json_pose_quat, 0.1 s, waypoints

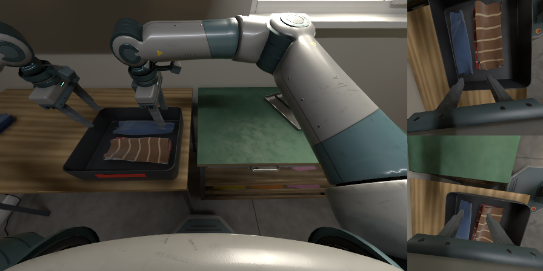R 512 161 187, 18 1 -98, -98 -1 -18, 68. L 507 429 187, 18 0 -98, -98 -2 -18, 68. Base. Head 0 52. Camera 130 3 552, 61 0 -79, 0 -100 0
{"right": {"position": [0.512, 0.161, 0.187], "rotation": [0.067, -0.709, 0.699, -0.062], "gripper": 0.068}, "left": {"position": [0.507, 0.429, 0.187], "rotation": [0.063, -0.711, 0.697, -0.063], "gripper": 0.068}, "base": [0.000, 0.000, 0.000], "head": [0.001, 0.908]}

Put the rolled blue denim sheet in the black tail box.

{"right": {"position": [0.493, 0.148, 0.213], "rotation": [0.061, -0.710, 0.699, -0.063]}, "left": {"position": [0.489, 0.427, 0.212], "rotation": [0.063, -0.711, 0.698, -0.062]}, "head": [0.004, 0.907]}
